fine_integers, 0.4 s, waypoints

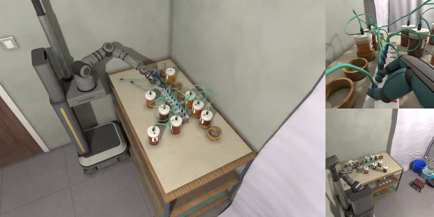R 637 -205 86, 75 -14 -65, -18 -98 1, 10, tips 14 23 104, 13 55 106, 6 36 58. Base. Camera 58 -1353 1187, 30 61 -73, 90 -43 0
63736,-20501,8611,27721,-2401,12749,1031,1382,2280,10446,1297,5508,10585,578,3636,5847,0,0,0

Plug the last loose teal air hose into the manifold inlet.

63754,-20455,8583,27718,-2398,12745,68,1277,2921,10448,1342,4572,10502,478,3664,6272,6,-2,0
